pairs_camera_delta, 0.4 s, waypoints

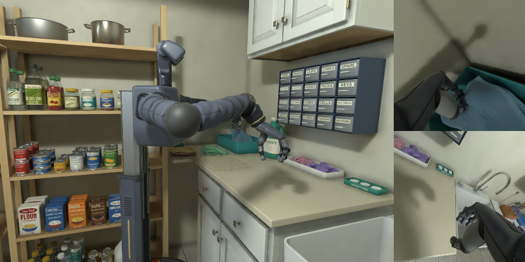R 272 96 822, -1 99 13, 99 3 -12, 40, tips 15 19 124, 21 74 125, 4 75 125, -13 75 122, -28 77 109. L 349 -2 1885, 1 97 24, -14 23 -96, 10, tips 16 -25 125, 22 -50 126, 5 -49 127, -13 -47 121, -28 -49 109. Base. Camera 1286, 1 -99 -13

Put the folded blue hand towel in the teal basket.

R: position x=+0 y=+0 z=+0 thumb thumb_x=+0 thumb_y=+0 thumb_z=+0 little little_x=+0 little_y=+0 little_z=+0 | L: position x=-10 y=+44 z=+19 rotation rx=-2.3 ry=-2.4 rz=+0.0 grip=-10 thumb thumb_x=+3 thumb_y=-37 thumb_z=-14 index index_x=-3 index_y=+21 index_z=-9 middle middle_x=-1 middle_y=+11 middle_z=-7 ring ring_x=+0 ring_y=+0 ring_z=+0 little little_x=+0 little_y=-1 little_z=+0 | base forward=+0 left=+0 turn_left=+0.0
